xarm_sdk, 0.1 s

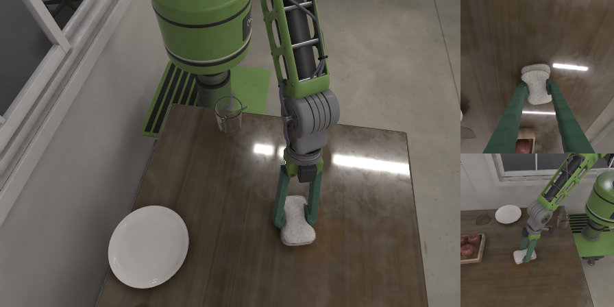R 428 -679 29, 8 -27 -96, 97 26 1, 52. Camera 345 -920 742, -13 48 -87, 98 19 -5
arm.set_servo_cartesian([428.0, -679.0, 28.7, 179.6, 16.4, 105.1])
arm.set_gripper_position(316)

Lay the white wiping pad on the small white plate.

arm.set_servo_cartesian([425.3, -677.9, 30.7, 179.9, 16.1, 105.1])
arm.set_gripper_position(304)
